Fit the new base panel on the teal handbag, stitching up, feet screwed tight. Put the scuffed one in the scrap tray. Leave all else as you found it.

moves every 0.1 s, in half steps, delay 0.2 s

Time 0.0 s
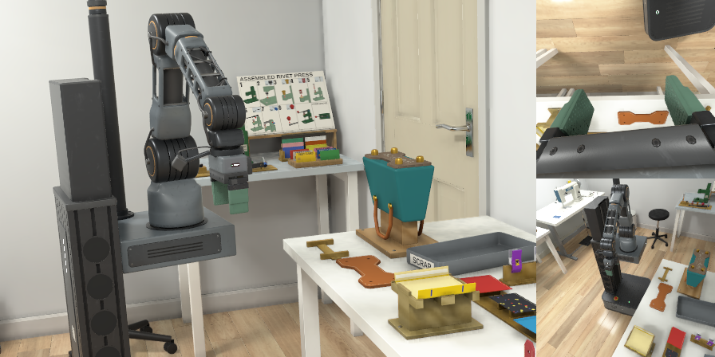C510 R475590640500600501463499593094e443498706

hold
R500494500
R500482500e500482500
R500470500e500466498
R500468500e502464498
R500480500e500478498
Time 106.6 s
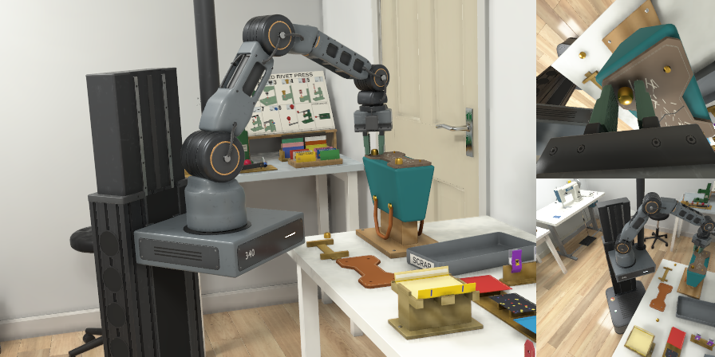C510 R565583752500600500595500467024e499502706

R500498498500542500500
hold
R500500500500502500500
hold
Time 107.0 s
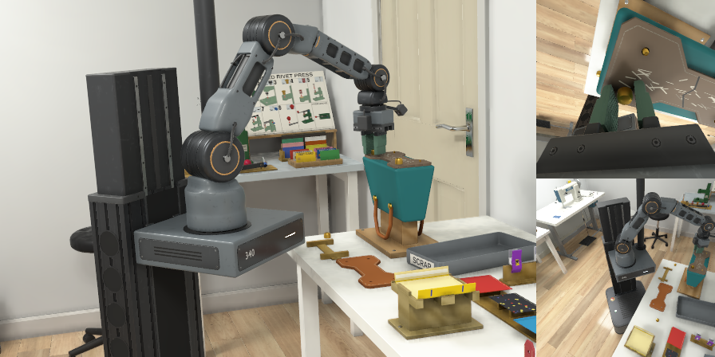C510 R565583752500600500570500428024e499502706

R500500500500500500475
R498500500500496500500
R498500500500494500500
R500500500500494500500
R500500500500488500500
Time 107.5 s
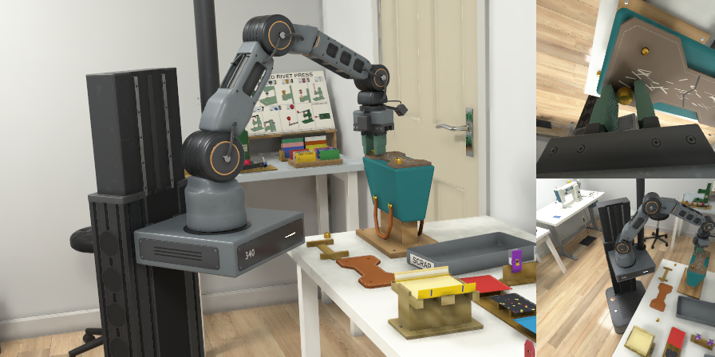C510 R565583752500600500570500429024e499502706

R500500500500466500500
R500500500500440500500
R500500500498412500500
R500500500498390500500
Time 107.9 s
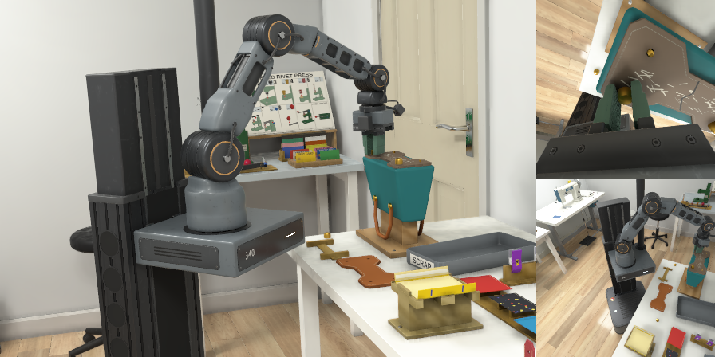C510 R565583752500600500583500444017e499502706

R500500500498382500500
R498500500498382498500
R498500500498382498500
R498500500498380498500
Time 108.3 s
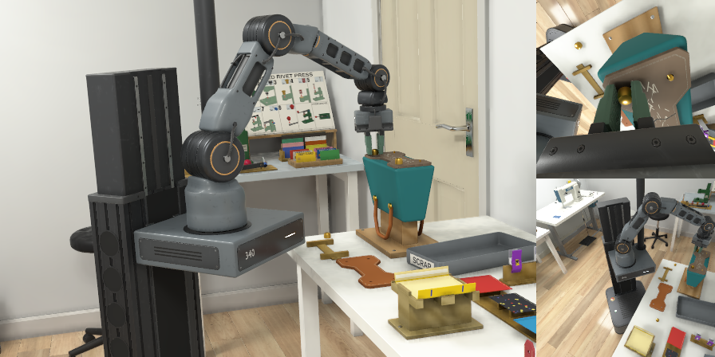C510 R565583752500600500599500510017e499502706

R498500500498380500500
R498500500498380500500
R496500500498382500500
R496500498498382500500
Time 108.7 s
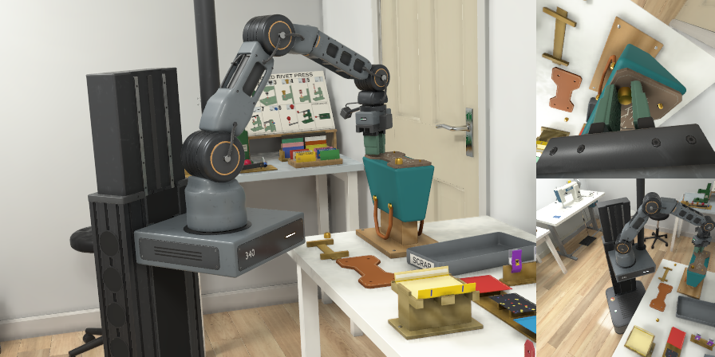C510 R565583752500600501544500590017e499502706

R496500498496380498500
R496500498496380498500
R496498498496380500500
R496498496496382500500
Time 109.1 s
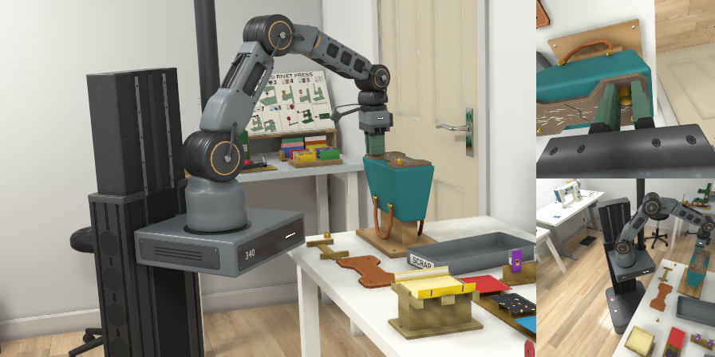C510 R565583752500600501458499591017e499502706

R498498496496382498500
R498498496496380498500
R498498496496380498500
R498498496496382496500
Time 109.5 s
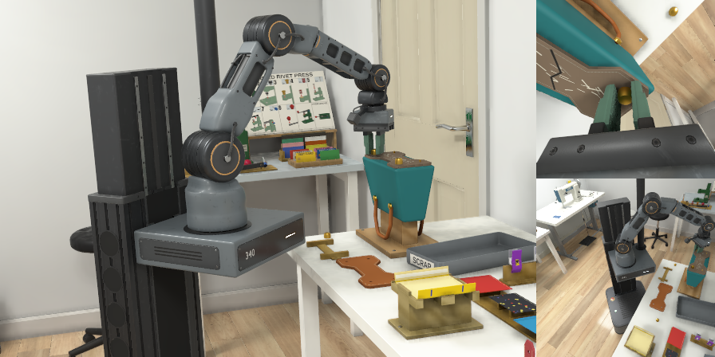C510 R565583752500600501406499535017e499502706

R500498496498380496500
R500498496498380498500
R500498496498382498500
R500498498498382498500
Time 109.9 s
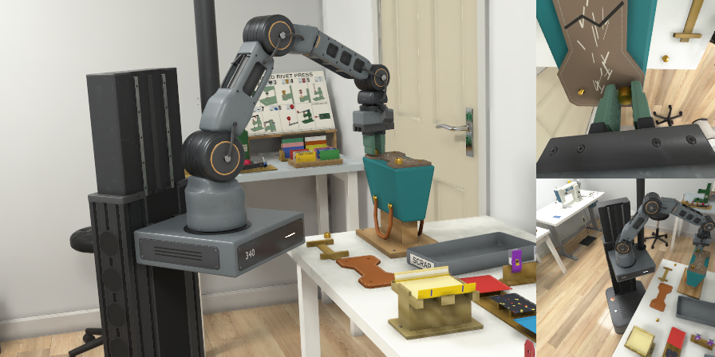C510 R565583752499600500421500439017e499502707

R500498498498380498500
R500498498498384498500
R502498498498402498500
R502498498498424498500
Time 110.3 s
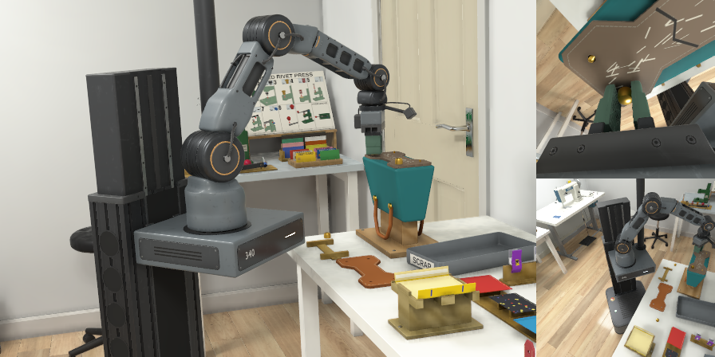C510 R564583752500600500487500401017e499502707

R502498500498456498500
hold
hold
hold
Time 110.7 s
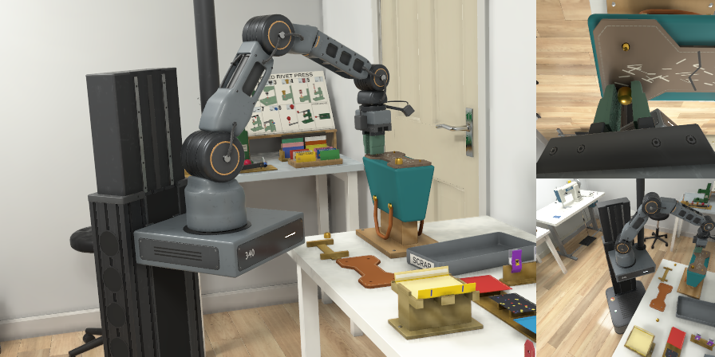C510 R564583752500600501542501409017e499502706

R500498500498504498510
R500498500498506498507
R500498500498508498500
R500500500500512498500
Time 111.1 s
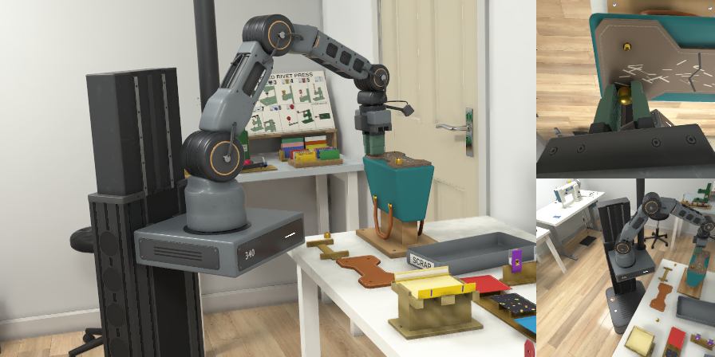C510 R564583752500600501542501409018e499502706

R500500500500534500500
R500500498500562500500
R500500498500590500500
R500500500502608500500
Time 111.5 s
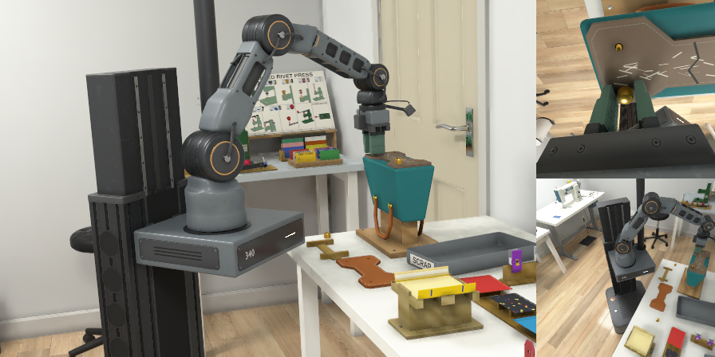C510 R565583752500600500516500401024e499502706

R500500500502616500500
R500500500500618500500
R500500500500620500500
R500500500502618500500
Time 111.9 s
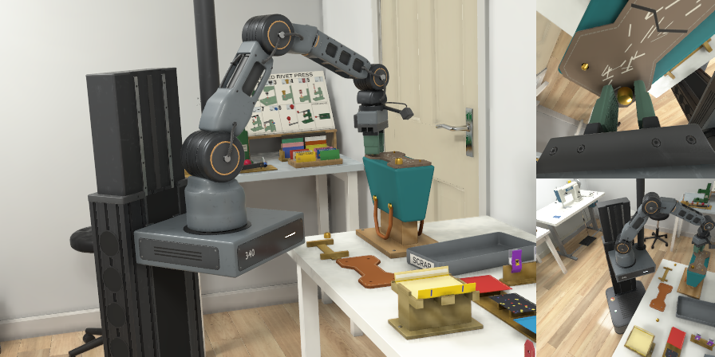C510 R565583752500600500437500423024e499502706

R500500500502618500500
R500500498502620500500
R500500500502620500500
R500500500502618500500
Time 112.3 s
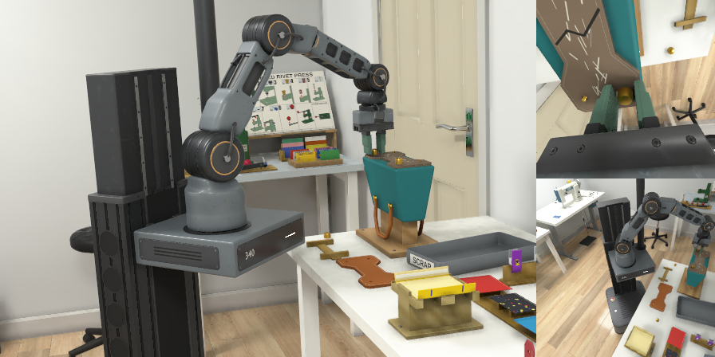C510 R565583752500600500400500501024e499502706

R500500500500618500500
R500500500500620500500
R500500500502620500500
R500500500502618500500
